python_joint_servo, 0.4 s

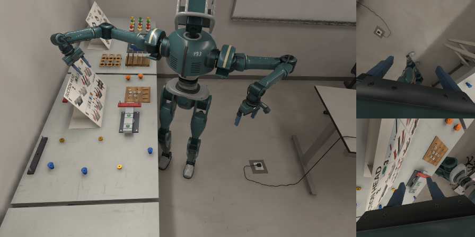R joints 84 95 -75 75 -68 116 -78, 280 -567 1145, -16 45 -88, -88 34 34, 55. L joints 65 106 -64 134 -84 86 -101, 262 402 1090, 0 0 -100, 77 -64 0, 110. Torso joints 503. Base. Camera 1216 276 1970, -67 -17 -72, -32 94 7
right.servo_j([1.468, 1.661, -1.318, 1.310, -1.181, 2.020, -1.358])
right.gripper.move(0.055)
left.servo_j([1.130, 1.857, -1.121, 2.345, -1.469, 1.500, -1.755])
left.gripper.move(0.110)
torso.move(0.503)
base.move(0.000, 0.000, 0.000)

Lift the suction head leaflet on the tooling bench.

right.servo_j([1.457, 1.622, -1.292, 1.009, -1.022, 1.952, -1.031])
left.servo_j([1.130, 1.856, -1.120, 2.344, -1.469, 1.502, -1.754])
